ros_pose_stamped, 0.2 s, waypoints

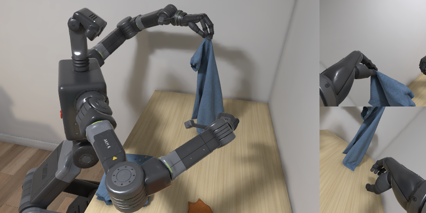R 480 -346 214, 30 31 -90, 61 67 43, 43, tips 15 18 125, 21 76 125, 4 76 125, -12 77 122, -27 79 109. L 546 -67 493, 41 -58 -71, -41 58 -71, 0, tips 12 -42 125, 22 -50 126, 7 -53 127, -13 -47 121, -28 -48 109. Base. Camera 23 -952 791, 28 80 -54, 94 -33 -1
right_pose: {position: {x: 0.4799, y: -0.3461, z: 0.2139}, orientation: {x: 0.355, y: 0.909, z: 0.202, w: 0.083}}
right_gripper: {position: 0.0433}
right_thumb: {thumb_x: 0.0149, thumb_y: 0.0176, thumb_z: 0.1247}
right_index: {index_x: 0.0214, index_y: 0.0756, index_z: 0.1250}
right_middle: {middle_x: 0.0042, middle_y: 0.0763, middle_z: 0.1248}
right_ring: {ring_x: -0.0121, ring_y: 0.0765, ring_z: 0.1219}
right_little: {little_x: -0.0275, little_y: 0.0788, little_z: 0.1093}
left_pose: {position: {x: 0.5458, y: -0.0665, z: 0.4935}, orientation: {x: -0.279, y: 0.881, z: -0.366, w: 0.114}}
left_gripper: {position: 0.0000}
left_thumb: {thumb_x: 0.0125, thumb_y: -0.0419, thumb_z: 0.1255}
left_index: {index_x: 0.0219, index_y: -0.0498, index_z: 0.1255}
left_middle: {middle_x: 0.0070, middle_y: -0.0526, middle_z: 0.1269}
left_ring: {ring_x: -0.0129, ring_y: -0.0471, ring_z: 0.1212}
left_little: {little_x: -0.0278, little_y: -0.0485, little_z: 0.1090}
base: {forward: 0.0000, left: 0.0000, turn_left: 0.000}

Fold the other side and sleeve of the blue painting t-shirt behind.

right_pose: {position: {x: 0.4823, y: -0.3467, z: 0.2126}, orientation: {x: 0.356, y: 0.909, z: 0.202, w: 0.082}}
right_gripper: {position: 0.0430}
right_thumb: {thumb_x: 0.0150, thumb_y: 0.0177, thumb_z: 0.1247}
right_index: {index_x: 0.0213, index_y: 0.0757, index_z: 0.1250}
right_middle: {middle_x: 0.0041, middle_y: 0.0756, middle_z: 0.1249}
right_ring: {ring_x: -0.0122, ring_y: 0.0769, ring_z: 0.1218}
right_little: {little_x: -0.0274, little_y: 0.0787, little_z: 0.1093}
left_pose: {position: {x: 0.5487, y: -0.0676, z: 0.4922}, orientation: {x: -0.279, y: 0.881, z: -0.366, w: 0.114}}
left_thumb: {thumb_x: 0.0206, thumb_y: -0.0849, thumb_z: 0.1028}
left_index: {index_x: 0.0182, index_y: -0.0265, index_z: 0.1140}
left_middle: {middle_x: 0.0049, middle_y: -0.0391, middle_z: 0.1195}
left_ring: {ring_x: -0.0129, ring_y: -0.0474, ring_z: 0.1216}
left_little: {little_x: -0.0277, little_y: -0.0491, little_z: 0.1090}
base: {forward: 0.0005, left: -0.0003, turn_left: 0.000}
